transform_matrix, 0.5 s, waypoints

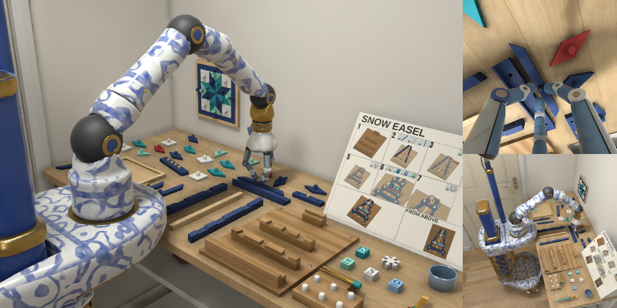R 595 -19 37, 1 0 -100, 54 -84 0, 18, tips 0 -17 147, 14 8 147, -16 9 147. Base. Camera -516 -963 696, 67 64 -37, 69 -72 0
matrix: 0.843 0.537 0.008 0.595 0.537 -0.843 0.002 -0.019 0.007 0.002 -1.000 0.037; gripper: 0.018; thumb: 0.000 -0.017 0.147; index: 0.014 0.008 0.147; middle: -0.016 0.009 0.147
base: 0.000 0.000 0.000

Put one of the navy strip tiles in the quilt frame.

matrix: 0.843 0.538 0.011 0.596 0.538 -0.843 0.003 -0.019 0.011 0.004 -1.000 0.024; gripper: 0.000; thumb: 0.000 -0.010 0.146; index: 0.008 0.004 0.145; middle: -0.009 0.005 0.145
